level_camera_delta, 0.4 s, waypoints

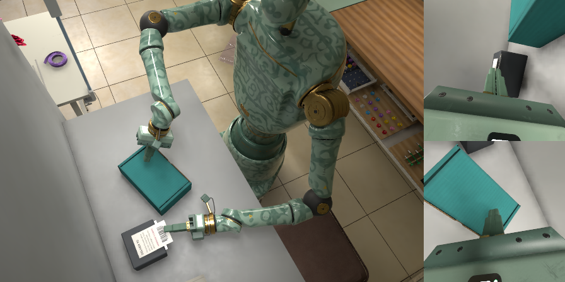R -149 991 444, -32 86 -40, -91 -39 -11, 0. L -65 1031 210, -99 9 -12, 9 100 -1, 0. Base. Camera 1117, 7 88 46, 100 -8 0

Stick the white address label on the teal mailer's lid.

R474495503490546452501 L485439506500500499499 B500500500
